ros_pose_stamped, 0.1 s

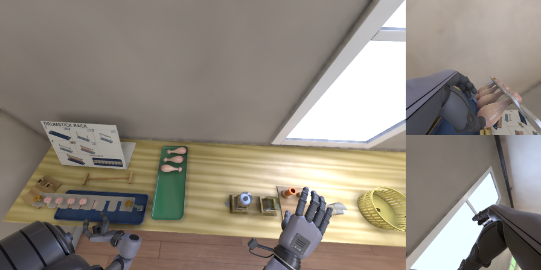R 446 -165 413, 89 -5 -45, 46 0 89, 96, tips 15 -12 123, 26 105 124, 5 106 125, -16 106 122, -40 102 103. L -13 503 101, 41 91 3, 91 -41 1, 51, tips 16 -14 125, 23 -79 126, 5 -79 125, -11 -40 66, -27 -37 59. Base. Camera 217 38 938, 45 30 -84, 55 -83 0
right_pose: {position: {x: 0.4463, y: -0.1649, z: 0.4134}, orientation: {x: 0.611, y: 0.595, z: 0.353, w: 0.385}}
right_gripper: {position: 0.0960}
right_thumb: {thumb_x: 0.0150, thumb_y: -0.0121, thumb_z: 0.1231}
right_index: {index_x: 0.0259, index_y: 0.1054, index_z: 0.1244}
right_middle: {middle_x: 0.0050, middle_y: 0.1064, middle_z: 0.1253}
right_ring: {ring_x: -0.0161, ring_y: 0.1062, ring_z: 0.1217}
right_little: {little_x: -0.0397, little_y: 0.1020, little_z: 0.1032}
left_pose: {position: {x: -0.0134, y: 0.5032, z: 0.1014}, orientation: {x: -0.583, y: -0.381, z: -0.604, w: 0.387}}
left_gripper: {position: 0.0507}
left_thumb: {thumb_x: 0.0155, thumb_y: -0.0138, thumb_z: 0.1245}
left_index: {index_x: 0.0234, index_y: -0.0795, index_z: 0.1255}
left_middle: {middle_x: 0.0050, middle_y: -0.0794, middle_z: 0.1253}
left_ring: {ring_x: -0.0113, ring_y: -0.0400, ring_z: 0.0655}
left_little: {little_x: -0.0270, little_y: -0.0374, little_z: 0.0595}
base: {forward: 0.0000, left: 0.0000, turn_left: 0.000}

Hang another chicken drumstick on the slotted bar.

right_pose: {position: {x: 0.4472, y: -0.1652, z: 0.4139}, orientation: {x: 0.611, y: 0.595, z: 0.353, w: 0.385}}
right_ring: {ring_x: -0.0161, ring_y: 0.1062, ring_z: 0.1218}
left_pose: {position: {x: -0.0223, y: 0.4743, z: 0.1013}, orientation: {x: -0.488, y: -0.481, z: -0.602, w: 0.410}}
left_gripper: {position: 0.0508}
left_thumb: {thumb_x: 0.0154, thumb_y: -0.0132, thumb_z: 0.1245}
left_index: {index_x: 0.0230, index_y: -0.0797, index_z: 0.1255}
left_ring: {ring_x: -0.0114, ring_y: -0.0402, ring_z: 0.0661}
left_little: {little_x: -0.0268, little_y: -0.0374, little_z: 0.0591}
base: {forward: -0.0002, left: 0.0001, turn_left: 0.000}
